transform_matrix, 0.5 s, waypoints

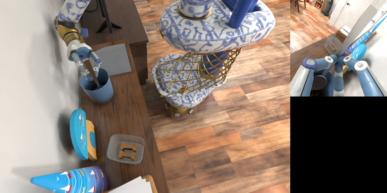R 560 274 187, -27 93 -24, 96 29 3, 0, tips 0 -12 145, 4 4 146, -6 4 146. Camera 441 669 633, -9 -50 -86, -97 24 -4
matrix: -0.102 0.956 -0.274 0.560 0.222 0.290 0.931 0.274 0.970 0.034 -0.242 0.187; gripper: 0.000; thumb: 0.000 -0.012 0.145; index: 0.004 0.004 0.146; middle: -0.006 0.004 0.146

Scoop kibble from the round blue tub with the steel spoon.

matrix: -0.102 0.957 -0.271 0.560 0.224 0.288 0.931 0.274 0.969 0.034 -0.244 0.169; gripper: 0.037; thumb: 0.000 0.015 0.127; index: -0.029 -0.017 0.112; middle: 0.027 -0.016 0.113
